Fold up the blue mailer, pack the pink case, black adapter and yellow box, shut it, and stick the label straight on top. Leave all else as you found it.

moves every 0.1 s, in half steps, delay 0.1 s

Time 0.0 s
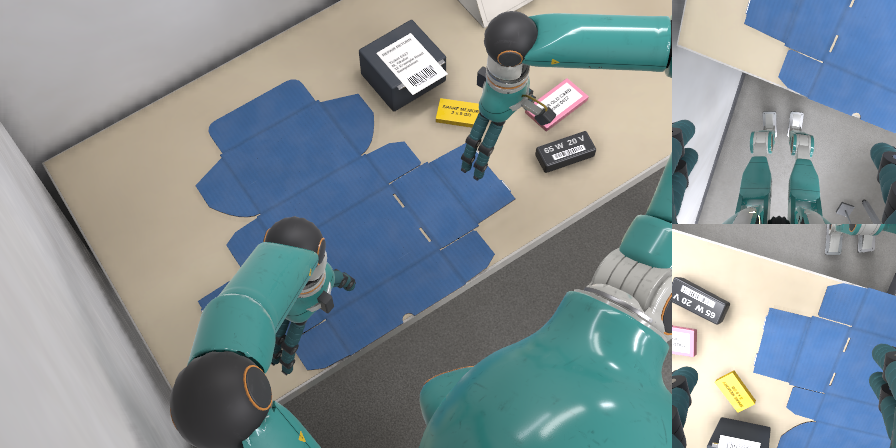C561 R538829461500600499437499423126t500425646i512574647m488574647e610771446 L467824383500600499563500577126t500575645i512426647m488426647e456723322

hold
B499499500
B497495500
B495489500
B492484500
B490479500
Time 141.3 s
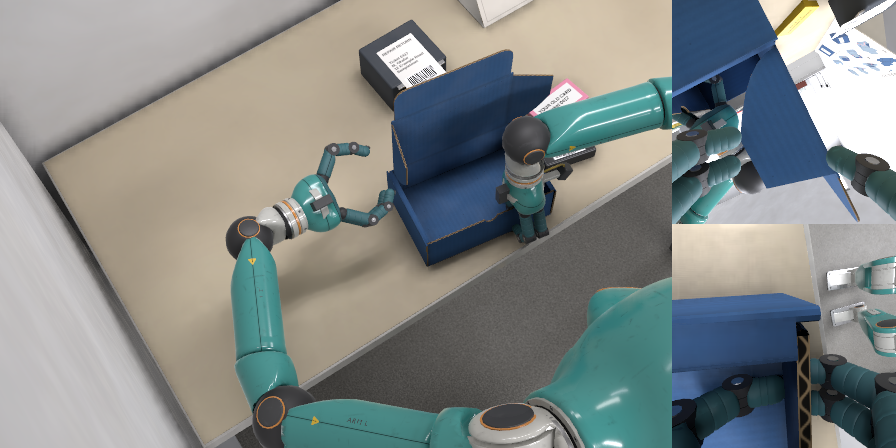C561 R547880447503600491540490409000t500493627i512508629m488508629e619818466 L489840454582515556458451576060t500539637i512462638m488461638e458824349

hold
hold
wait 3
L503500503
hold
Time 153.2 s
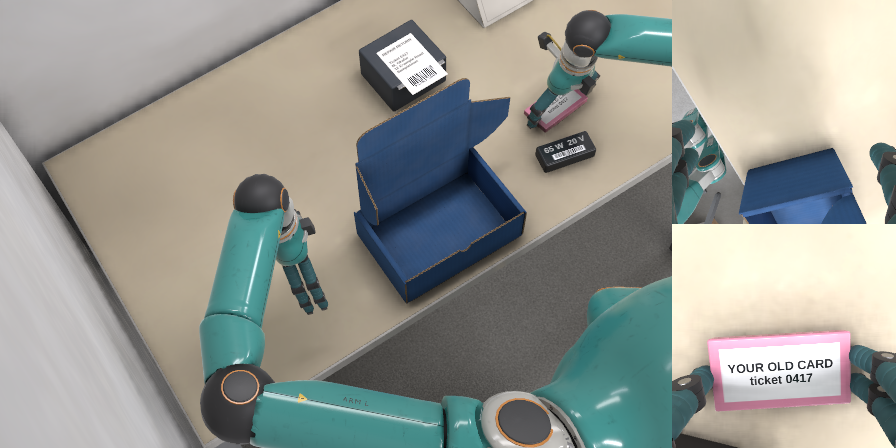C561 R568877507493599513578498563099t500440646i512556647m488556647e640806470 L461848420515599508480494598126t500575645i512426646m488426647e450780341

R492436474501500501500
R486446449501502501500
R483454425501506501500
R476458409500506503500
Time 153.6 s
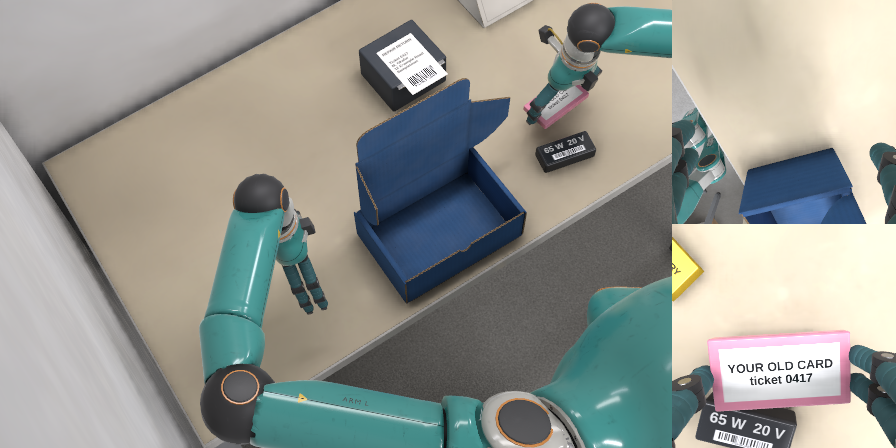C561 R566864500492599514579498562099t500440646i512556647m488556647e643801470 L461848420515599509480494598126t500575645i512426646m488426647e450780341

R471460402501506504500
R466462402501508504500e482482504
R460464405500508503500
R453462406503508503500
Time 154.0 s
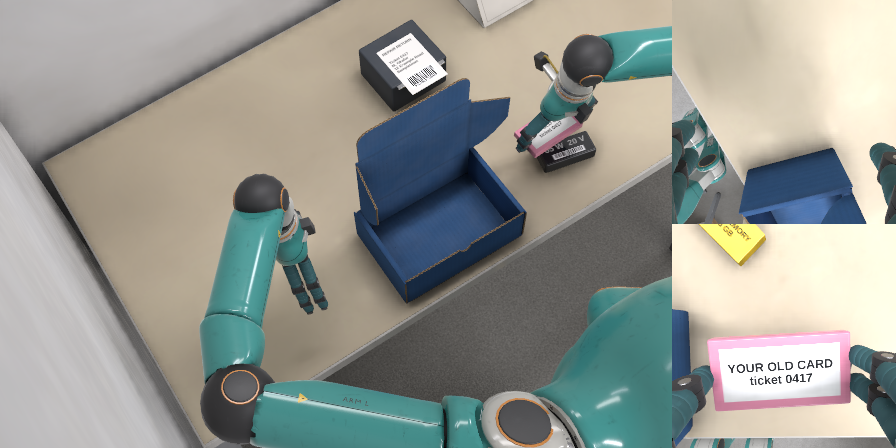C561 R559856479490598517582499557099t500440646i512556647m488556647e642797471 L461848420515599509480494598126t500575645i512426646m488426647e450780341

R449466410503508503500
R442472417503508503500
R433482426503506503500
R426494433503504503500
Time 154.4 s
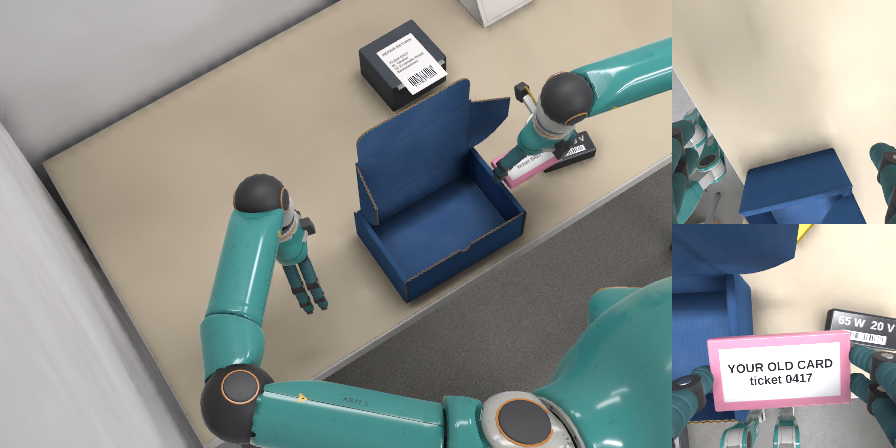C561 R548849460488597520585499552099t500440646i512555647m488556647e629796471 L461848420515599508480494598126t500575645i512426646m488426647e450780341

R416506442
R409514449501500501500
R404520454503500503500
R406526458
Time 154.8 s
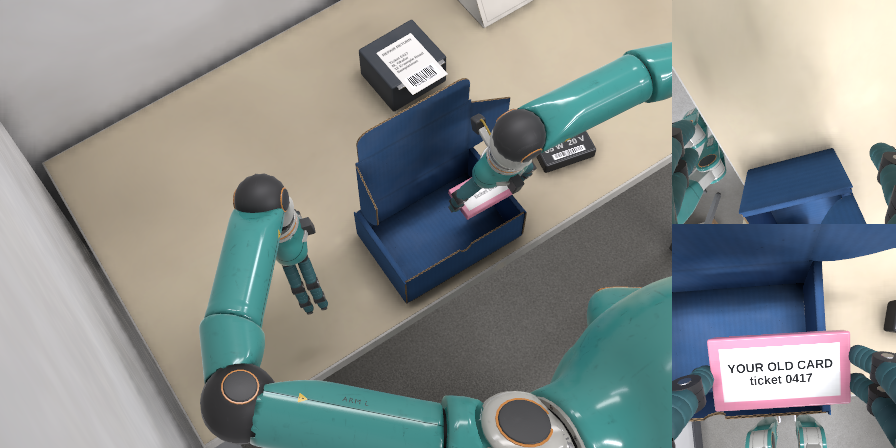C561 R529850448488597522586499551099t500440646i512555647m488556647e607798468 L461848420515599508480494598126t500575645i512426646m488426647e450780341

R423538469
R446550485
R469566500501498501500
R486574511
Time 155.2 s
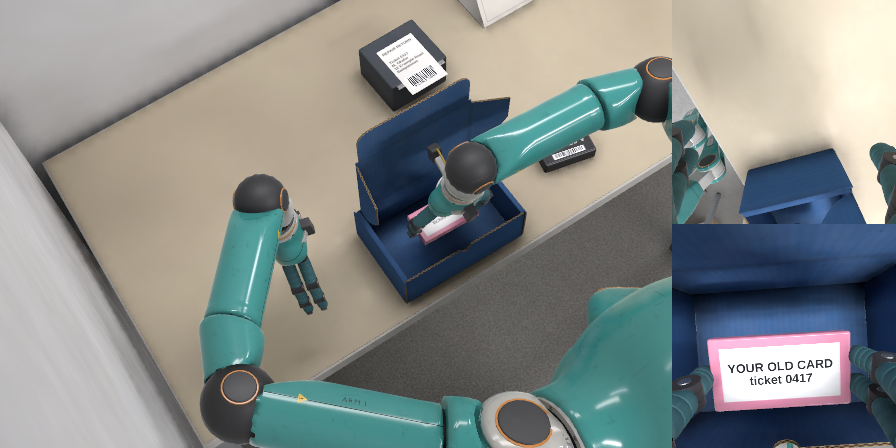C561 R514860442487597523586499551099t500439646i512555647m488556647e591802461 L461848420515599509480494598126t500575645i512426646m488426647e450780341

R494570514500500503500
R496556510
R499538504
R499518501
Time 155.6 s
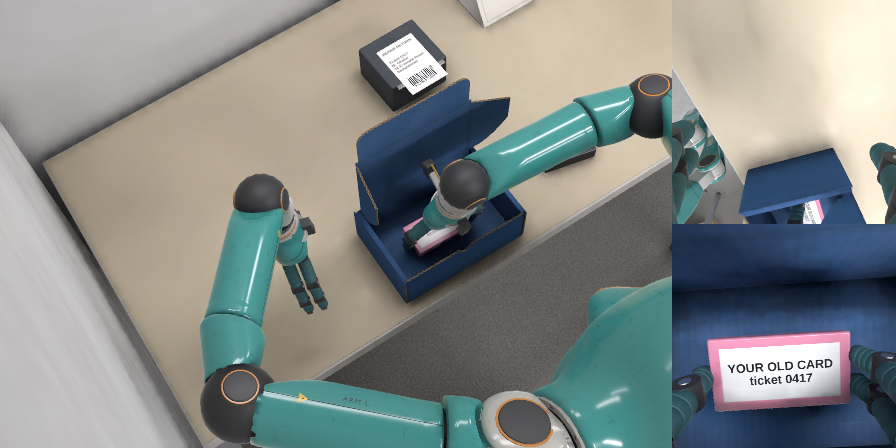C561 R513872444486596523586500551099t500439646i512555647m488556647e591810459 L461848420515599509480494598126t500575645i512426646m488426647e450780341

R500508500
hold
hold
hold
R500502500t500507501i500494501m500494501
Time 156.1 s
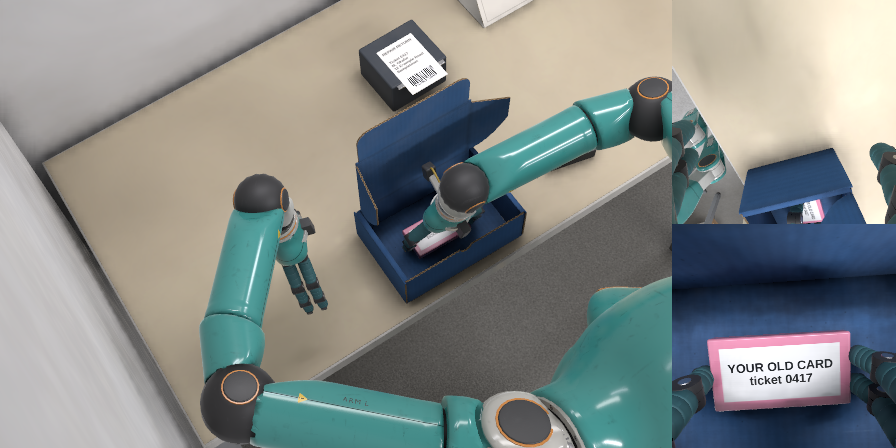C561 R513875445486596523586500551099t500439646i512555647m488556647e591811458 L461848420515599509480494598126t500575645i512426646m488426647e450780341

R500504500t500499500i500500501m500500501
R500504500t500499500i500501500m500502500
Rt500498500i500503500m500503500
Rt500497500i500504500m500504500
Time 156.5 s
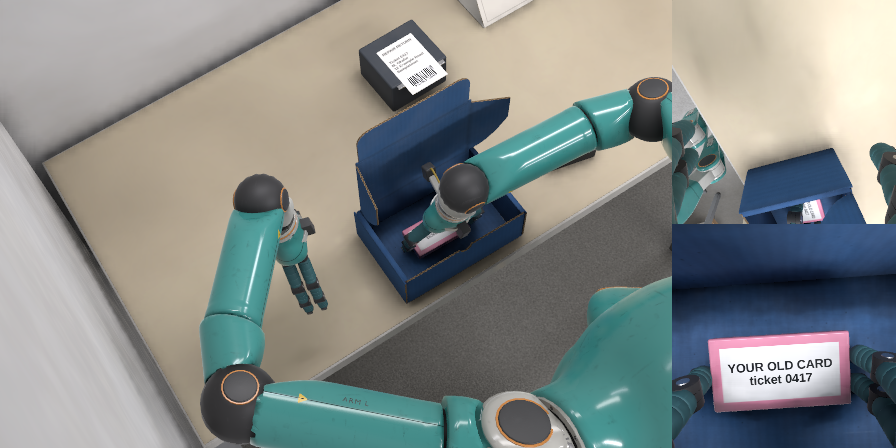C561 R512875445486596523586500551102t500438646i512557647m488557647e591811458 L461848420515599509480494598126t500575645i512426646m488426647e450780341

R503498500t500493500i500508500m500509500
R504474496t500490500i500513500m500513500
R504444490t500493500i500511499m500513499
R506422486m500507499
